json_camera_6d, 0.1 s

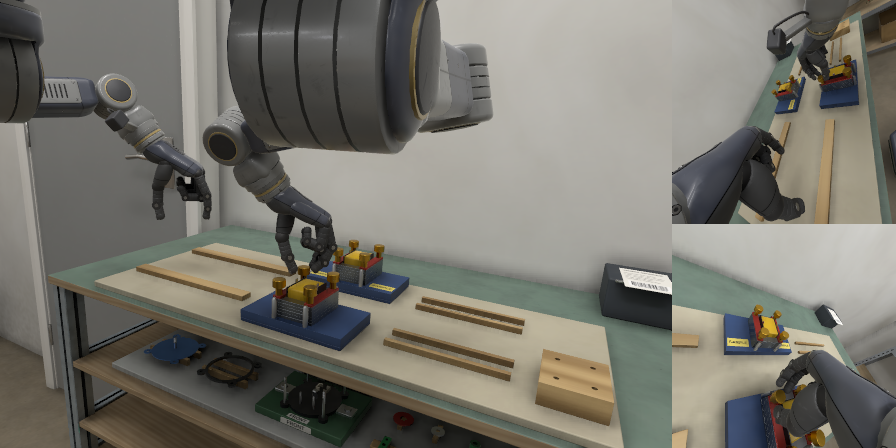R -54 66 727, -4 97 23, 93 -5 37, 23, tips 10 28 124, 23 67 125, 6 65 125, -10 42 58, -22 41 52. L -291 -22 839, -4 97 22, -98 1 -21, 46, tips 15 -5 125, 15 -88 126, 7 -43 74, -10 -40 66, -22 -39 60. Base. Camera 329, 4 -97 -23
{"right": {"position": [-0.054, 0.066, 0.727], "rotation": [-0.376, -0.226, 0.899, 0.926, -0.053, 0.374], "gripper": 0.023, "thumb": [0.010, 0.028, 0.124], "index": [0.023, 0.067, 0.125], "middle": [0.006, 0.065, 0.125], "ring": [-0.010, 0.042, 0.058], "little": [-0.022, 0.041, 0.052]}, "left": {"position": [-0.291, -0.022, 0.839], "rotation": [0.209, 0.228, -0.951, -0.977, 0.010, -0.212], "gripper": 0.046, "thumb": [0.015, -0.005, 0.125], "index": [0.015, -0.088, 0.126], "middle": [0.007, -0.043, 0.074], "ring": [-0.010, -0.040, 0.066], "little": [-0.022, -0.039, 0.060]}, "base": [0.000, 0.000, 0.000]}

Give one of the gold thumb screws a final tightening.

{"right": {"position": [-0.053, 0.056, 0.725], "rotation": [-0.377, -0.225, 0.898, 0.925, -0.053, 0.375], "gripper": 0.027, "thumb": [0.014, 0.026, 0.124], "index": [0.023, 0.067, 0.125], "middle": [0.006, 0.068, 0.125], "ring": [-0.010, 0.042, 0.062], "little": [-0.022, 0.040, 0.056]}, "left": {"position": [-0.292, -0.022, 0.839], "rotation": [0.209, 0.227, -0.951, -0.977, 0.010, -0.212], "gripper": 0.045, "thumb": [0.015, -0.005, 0.125], "index": [0.015, -0.088, 0.126], "middle": [0.007, -0.043, 0.074], "ring": [-0.010, -0.040, 0.066], "little": [-0.021, -0.039, 0.060]}, "base": [0.000, 0.000, -0.001]}
